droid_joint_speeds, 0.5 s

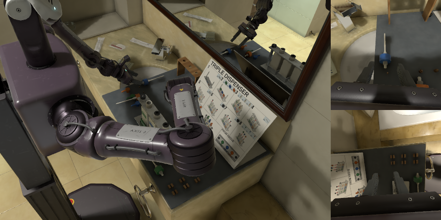R joints 117 51 -122 124 -76 -7 69, 437 -247 227, 21 -15 -96, -98 -2 -21, 35. L joints 74 78 -128 111 13 -33 -99, 489 355 78, 75 2 -66, -8 -99 -13, 54. Torso joints 786. Base. Camera 31 -716 1080, 35 58 -73, 87 -50 1

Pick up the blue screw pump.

[0.03, 0.08, -0.05, 0.01, -0.03, -0.08, -0.08, 0.68, -0.21, -0.06, 0.07, -0.13, 0.26, 0.10, 0.15, 0.50, 0.001, 0.000, 0.000, 0.000]
